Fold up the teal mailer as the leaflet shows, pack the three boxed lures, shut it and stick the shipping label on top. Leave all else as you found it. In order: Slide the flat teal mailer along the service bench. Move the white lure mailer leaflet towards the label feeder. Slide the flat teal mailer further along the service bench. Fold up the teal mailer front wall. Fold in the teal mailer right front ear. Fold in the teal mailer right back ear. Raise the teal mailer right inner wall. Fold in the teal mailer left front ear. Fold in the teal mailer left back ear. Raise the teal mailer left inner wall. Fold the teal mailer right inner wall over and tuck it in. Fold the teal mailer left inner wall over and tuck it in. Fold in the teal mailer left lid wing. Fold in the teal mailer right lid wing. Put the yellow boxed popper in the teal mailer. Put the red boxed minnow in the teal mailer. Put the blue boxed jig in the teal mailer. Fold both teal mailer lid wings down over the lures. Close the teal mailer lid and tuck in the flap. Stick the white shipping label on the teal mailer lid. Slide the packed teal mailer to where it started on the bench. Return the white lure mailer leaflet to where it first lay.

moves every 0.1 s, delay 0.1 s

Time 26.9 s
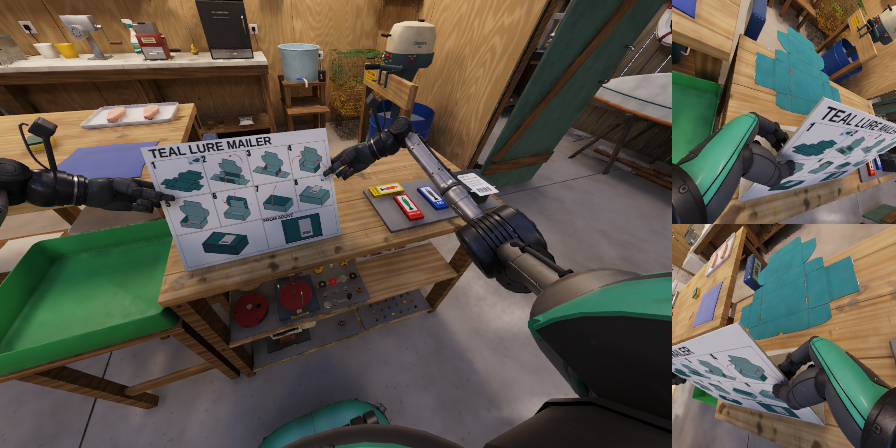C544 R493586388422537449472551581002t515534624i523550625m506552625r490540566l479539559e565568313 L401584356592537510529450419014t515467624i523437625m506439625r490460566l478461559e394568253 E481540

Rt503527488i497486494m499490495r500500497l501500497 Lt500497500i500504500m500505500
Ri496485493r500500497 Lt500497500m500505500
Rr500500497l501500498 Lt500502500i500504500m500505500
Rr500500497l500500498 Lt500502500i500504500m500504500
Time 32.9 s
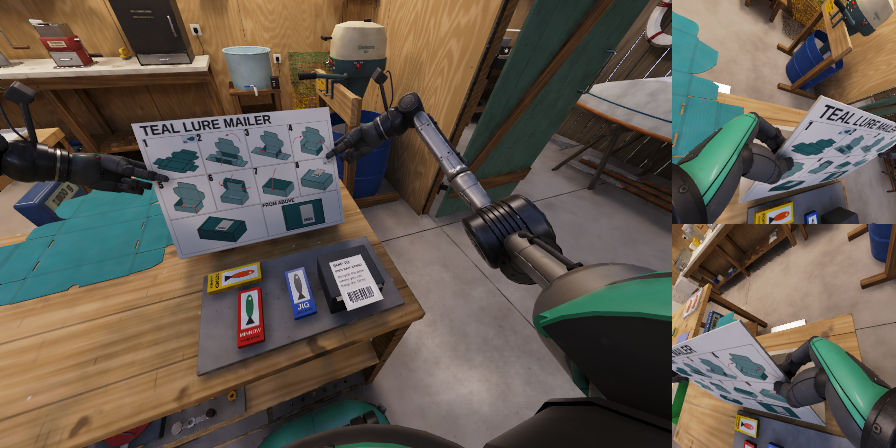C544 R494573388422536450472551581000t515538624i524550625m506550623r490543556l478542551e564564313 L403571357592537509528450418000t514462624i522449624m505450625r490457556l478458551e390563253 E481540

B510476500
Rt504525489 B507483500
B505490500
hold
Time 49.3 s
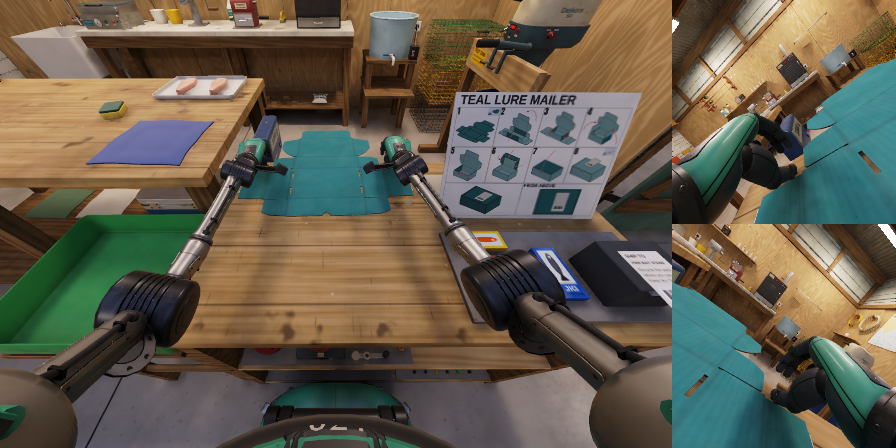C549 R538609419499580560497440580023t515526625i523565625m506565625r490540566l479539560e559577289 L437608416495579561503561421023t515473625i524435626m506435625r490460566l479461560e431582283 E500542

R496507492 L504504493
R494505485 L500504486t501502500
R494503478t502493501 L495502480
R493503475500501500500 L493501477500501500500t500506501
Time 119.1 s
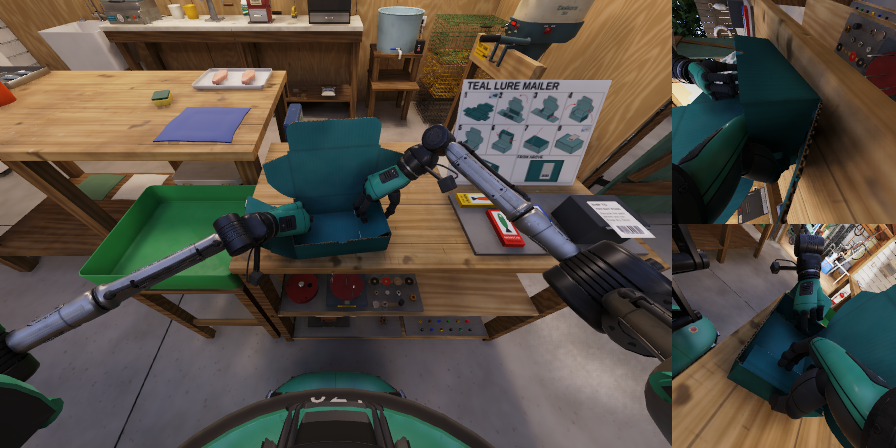C550 R523610349505600500401505486042t515519624i524575625m507577626r491540566l479539560e586571287 L469618354487564576401497485000t510459622i520447625m508448623r490457556l478458551e390576260 E500546

R498512502502500483500t501507499i500497500m500495498r500500499l500500498
R500512502502500485500t501507499i500497500m500495499r500500498
R500512502502500488500t500508499i500496500r499500498l500500498
R500511501501500492500t500508499i499496500m500497500r499501498l500500498
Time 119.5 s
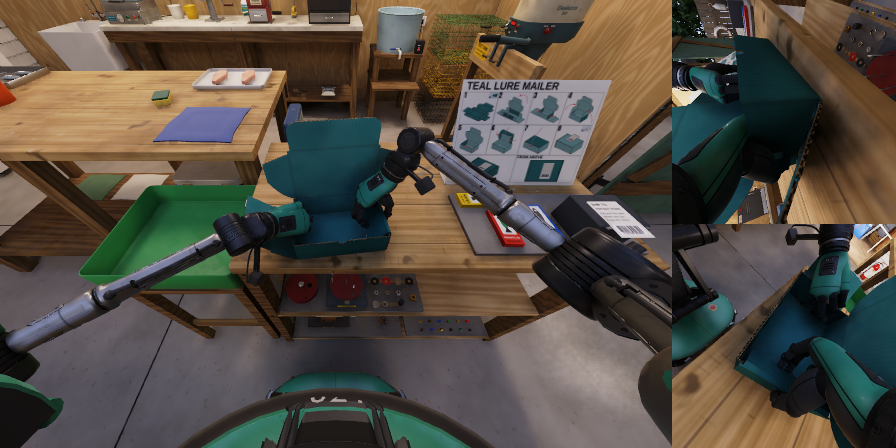C550 R523614349525597503404525487034t515523624i524571625m507572625r490540564l479539558e584569289 L469618354486564576401497485000t510459622i520447625m508448623r490457556l478458551e390576260 E500546

R501510501500500496500t500506499
R501507502t500501500i500501500m500501500r501500500l500500501
R501505502t500497501m500499501r500499503l501500503
R502502502m500496501
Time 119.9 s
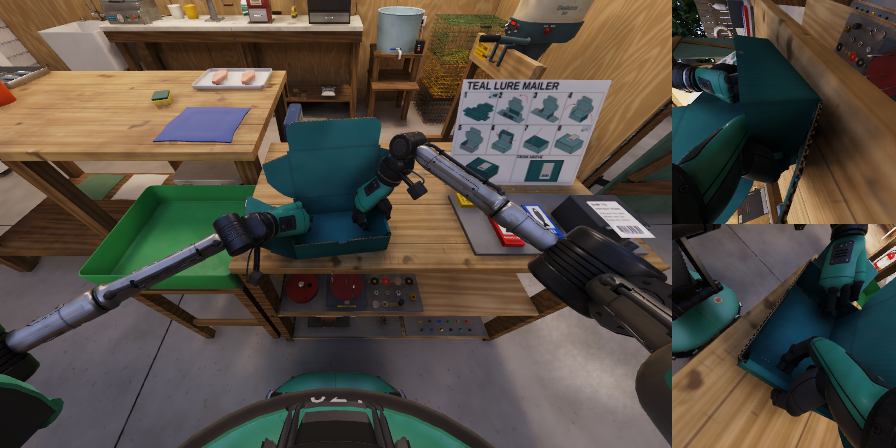C550 R524617349530595503406531487030t515525624i523570625m507571625r490541563l478539558e582569290 L469618354487564576401497485000t510459622i520447625m508448623r490457556l478458551e390576260 E500546

R503501502i500501500
R503501502500500499500t501508499i500497500m500498499
R503501502t501509498r500500498l500500498
Rt500509498i500496499m499497498
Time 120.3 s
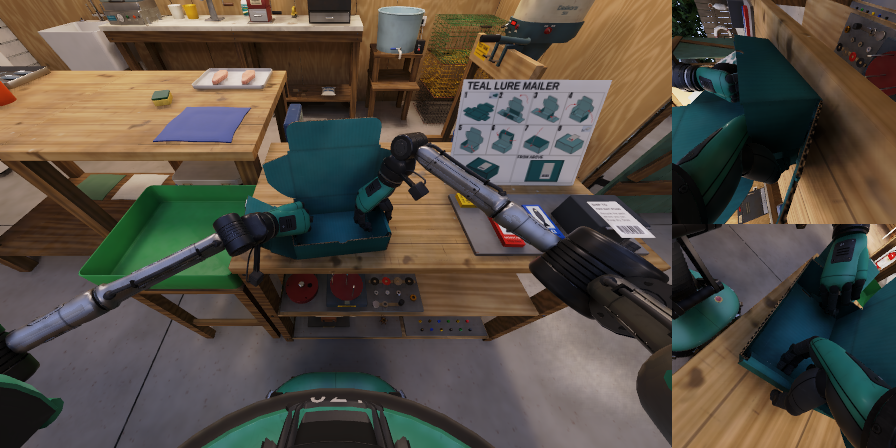C550 R525617349531595503406531487028t515527624i523569625m507569626r490540566l479539560e583569290 L469618353487564576401497485000t510459622i520447625m508448623r490457556l478458551e390576260 E500546

R502501502r500501498l500500498
Rt500504499i500496499m500496499
Rt500505499r500501499l500500499
Rt500505499i499496499m500496499r500500498
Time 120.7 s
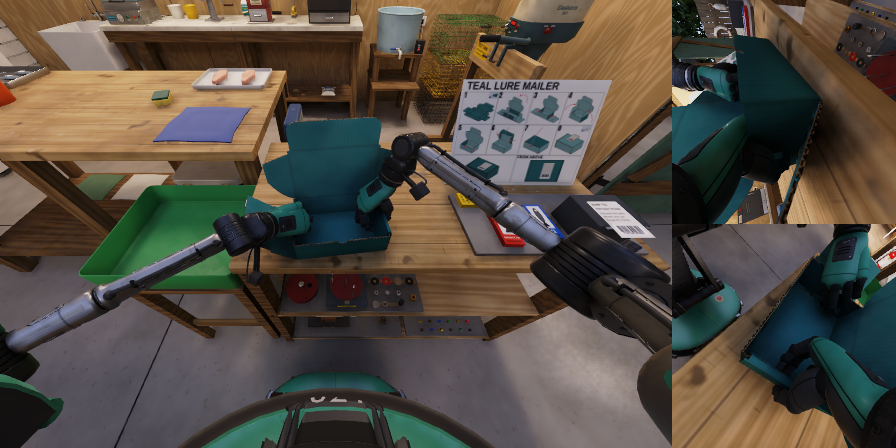C550 R526617350531595503406531487021t515531623i524567625m506567624r490541563l479539557e583569290 L469618353487564576401497485000t510459622i520447625m508448623r490457556l478458551e390576260 E500546

Rt500507498i499496499l501501499
R500500501t501508498i499495499m500496499l501501499
Rt501509498m500496499
Rt501510497i500496499m500496499r500500499l500500499
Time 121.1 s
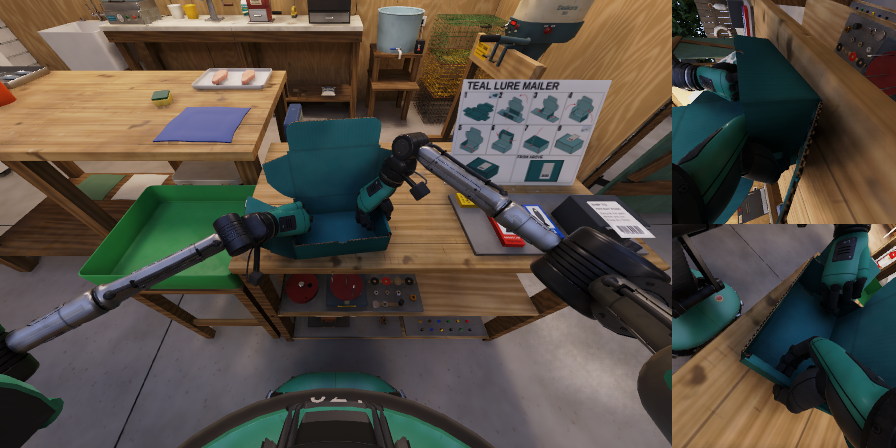C550 R526617350531595503406531487016t516533623i523564624m506564624r490541562l479540556e583569289 L469618353487564576401497485000t510459622i520447625m508448623r490457556l478458551e390576260 E500546

Rt501512497i500495500m500496499
Rt501513496i500495499m500496499r500500498l500500499
Rt501514496i499495499m500496499
Rt501516495i499495499m500496499r500500498l500500499
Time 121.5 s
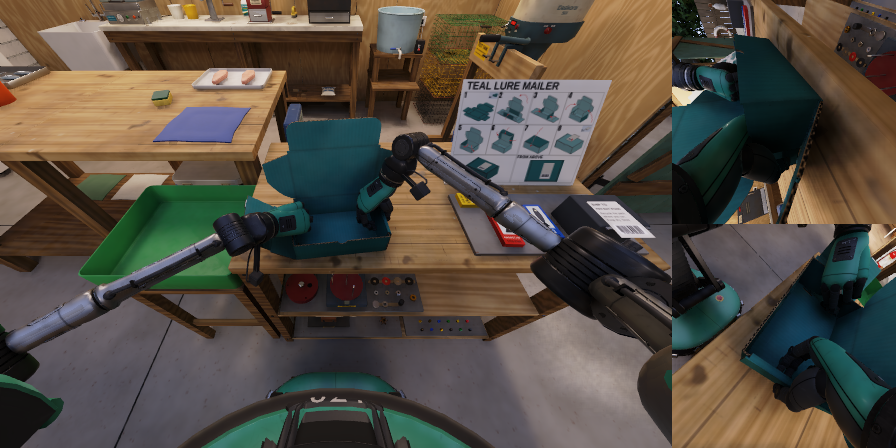C550 R526617350531595503406532487012t516534623i523561624m506561623r490542561l478540555e583569289 L469618353486564576401497485000t510459622i520447625m508448623r490457556l478458551e390576260 E500546

Rt501517494i499495499m500496499
Rt501519493i500495499m499496499
R497501501t501509497i500498499m500499500r500500499
R494501501t500499500i500502500m500502500r500499500
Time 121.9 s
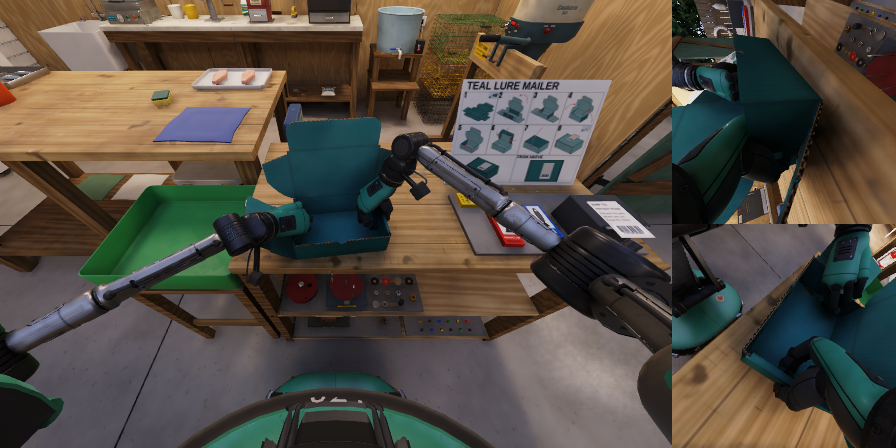C550 R526617350532595503406532486008t516535623i523558624m506558623r490542561l478540554e583569290 L469618353486564576401497485000t510459622i520447625m508448623r490457556l478458551e390576260 E500546

Rt501509497i500499500m500499500r500498504l501499504
R497501501t502524491i499493498m499493498r500499502l501500502
R499501501t504537483i498487495m499488495r500501498l500501499
R499501501t503534484r500500497l500500498
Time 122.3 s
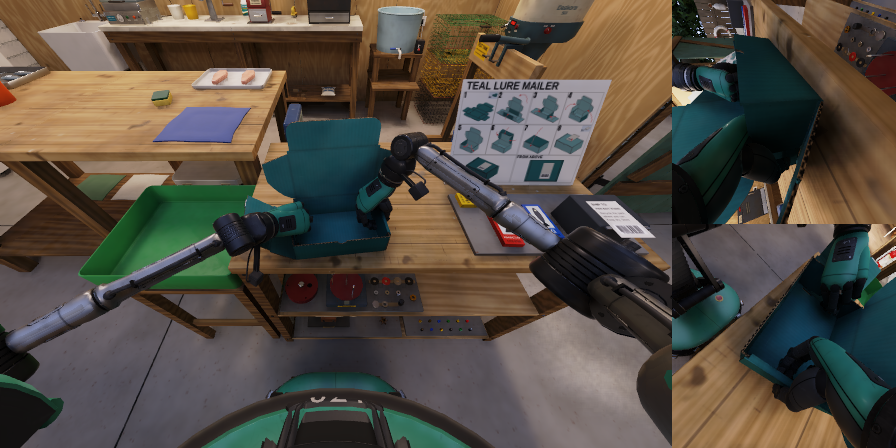C550 R526617349531595503406532487005t516535623i522555623m505556622r490541562l479540556e583569290 L469618354486564576401497485000t510460622i520447625m508448623r490457556l478458551e389576260 E500546

R499501501t503533484m500490495r500500497l500501498
Ri499491497r500501497l501501498
hold
Rl500501498
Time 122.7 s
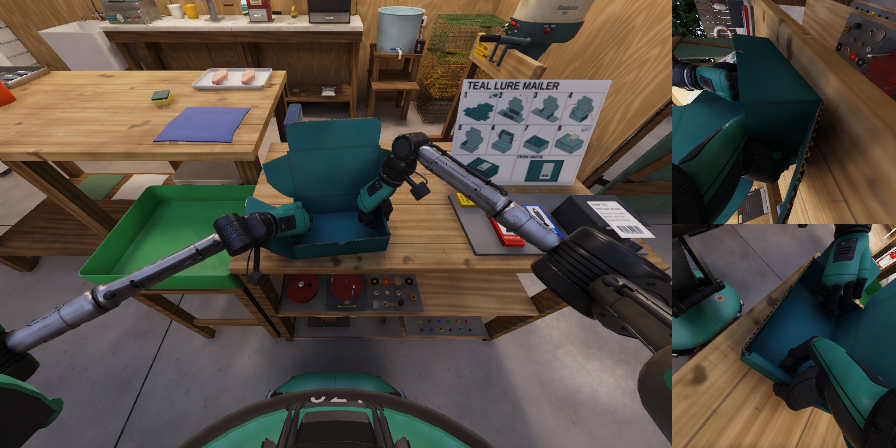C550 R526617349531595503406531486005t516536623i522555623m506556623r490543560l479541554e583569289 L469618354486564576401497485000t510459622i520447625m508448623r490457556l478458551e390576260 E500546

Rr500501498l500500498
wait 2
Lt505484494i500508497m498506497
Lt500501500i500499500m500501500
Lm500499500
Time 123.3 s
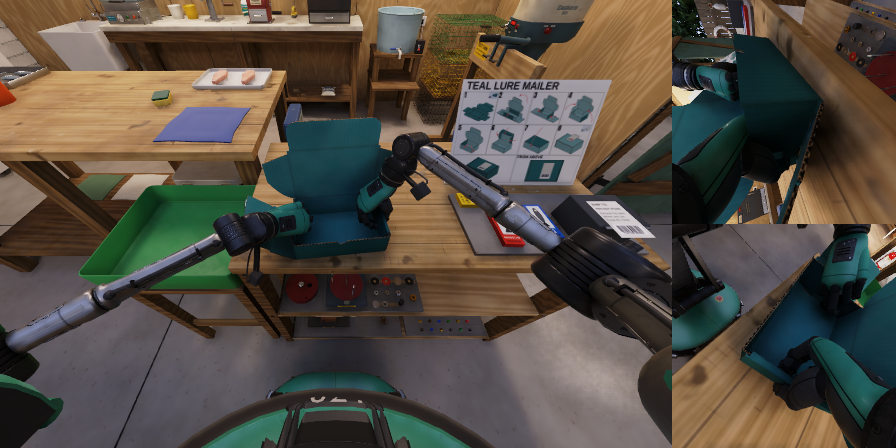C550 R526617349531595503406531487005t516536623i522556623m506556623r490544558l479541551e583569289 L469618353486564576401497485000t510460623i520447625m508448623r490457556l478458551e389576260 E500546

Lt501501500i499498500m501498500
Lt501500499i499497500
Lt501501499i499496500m501497500
Lt503504501i501494501m500494501r500500504l501502502
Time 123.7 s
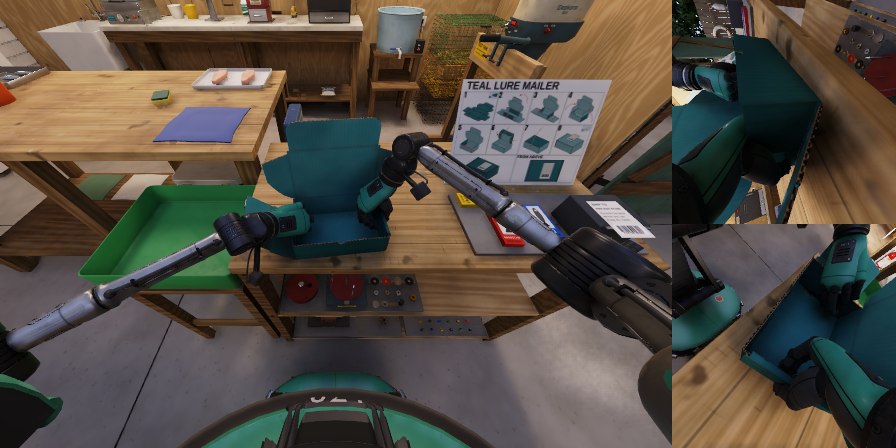C550 R526617349531595503406531487005t516536623i522556623m506556623r490544558l479541551e583569289 L469618353487565575401497485003t509464623i520446624m508445623r489457555l478458550e390576260 E500546

Lt505505501i501494501m500494501r501504507l501502505
Lt507504502i502495501r501502508
Lm499498501r500502512l501502504
Rt501532484r500499498l500501499 L499506501499497503500i502498500r500500511l500501504
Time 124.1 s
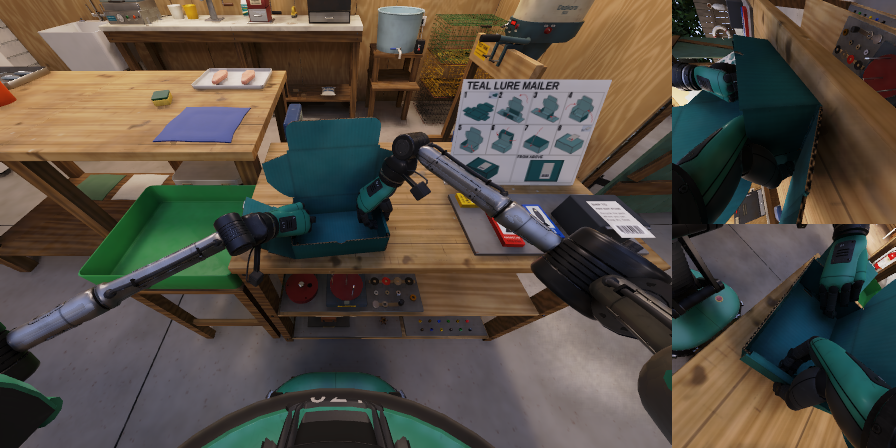C550 R526617349531595503406531486005t516536623i522556623m506556623r490544558l479541551e583569289 L469619353486565575401497485015t514469624i522439625m508439624r490459559l478460555e390576260 E500546

L499502499497492507500r500500511l500500504
L500492498494489508500t503501500m499499500r500499508
L500479498489491506500t502501500i501500500r500501500
L501466497485495503500r500499497
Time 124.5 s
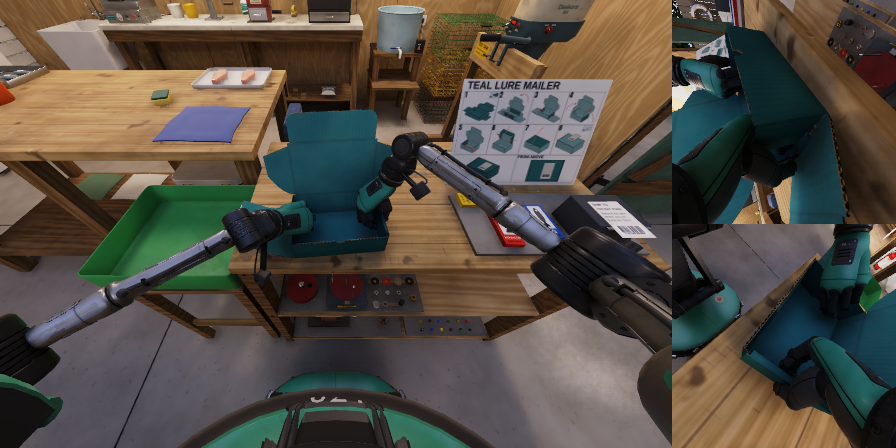C550 R525617349531595503406531486005t516536623i522556623m506556623r490544557l478542551e583569289 L468617352473568568404487475017t517470625i523438625m507438625r490459571l478461559e393578261 E500546

L502459494482498500500t498499500r500500495
L507463490485496496500t498505500i500494500m500494500r500500498
L515473487491492491500t498511499i500488500m500488500r500501498
L521484485496488488500t499516499i500484500m500484500r500500499
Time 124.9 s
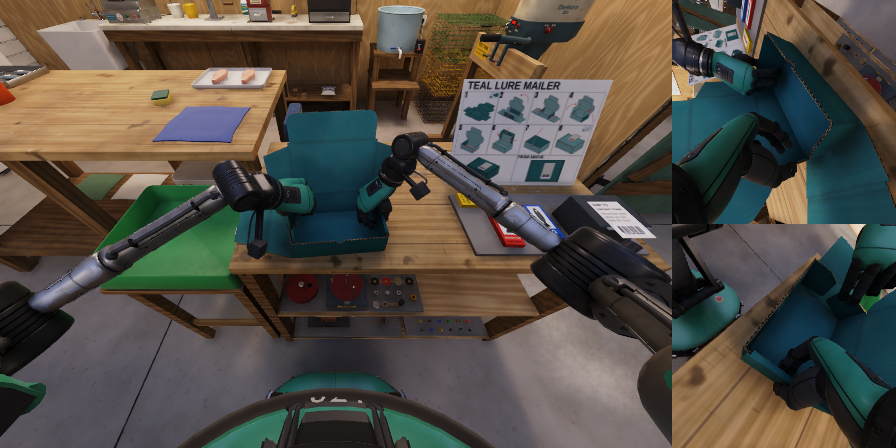C550 R525617349531595503406531486005t516536623i522556623m506556623r490544557l478542550e583569289 L471601347473582550406486470028t515475624i524431625m506431625r490460567l478461559e396574271 E500546

L523489484498486487500t500517500i500483500m500483500
L524491484498485487500t500517500i500483500m500483500
L525493484498485487500t500514500i500487500m500487500
L526495485499486487500m500492500
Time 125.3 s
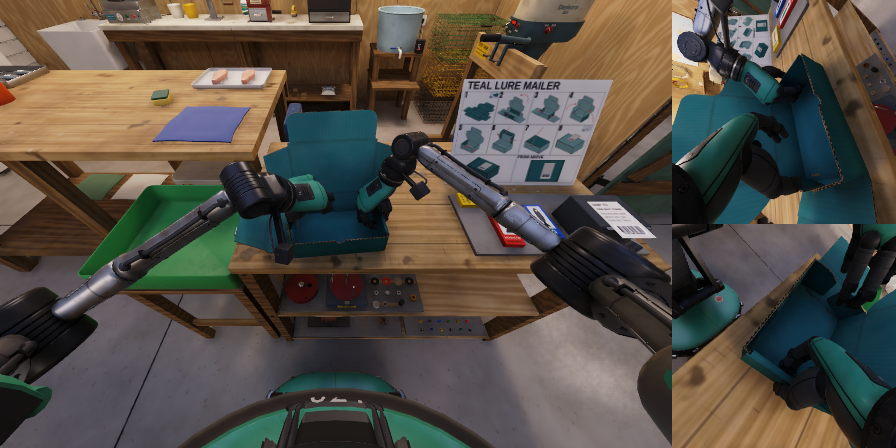C550 R525617349531595503406531486005t516536623i522556623m506556623r490544557l478542550e583569289 L480598341478588543412501453067t515494624i524412625m506412625r490460566l478461559e399578270 E500546

L526497485499486487500i500497500
L527499485499486487500
L527500486499486487500
L527500487499486487500
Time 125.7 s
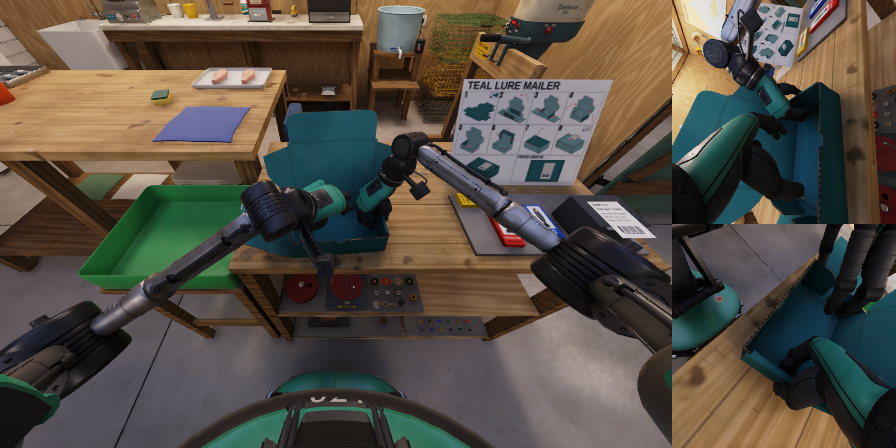C550 R525617349531595503406531486005t516536623i522556623m506556623r490544557l478542550e583569289 L493597334488592538427518434078t515500624i524407625m506407625r490460566l478461559e410588268 E500546

L527501489499485487500
L527502490499485487500
L527502491499486488500
L527502492499486488500
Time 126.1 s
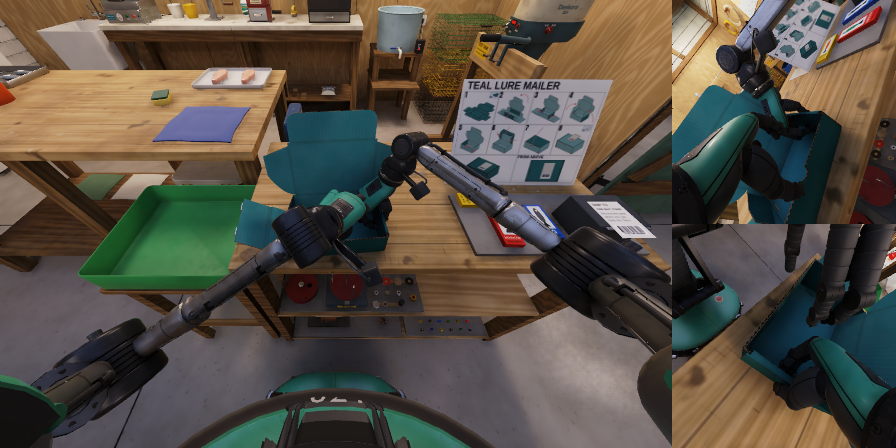C550 R525617349531595503406531486005t516536623i522556623m506556623r490544557l478542550e583569289 L504597330497593535445528422078t515500624i524407625m506407625r490460566l478461559e419594265 E500546

L527502494499486488500
Rt500532484 L527503496499485488500
L527503498499485488500
L528504500499486487500
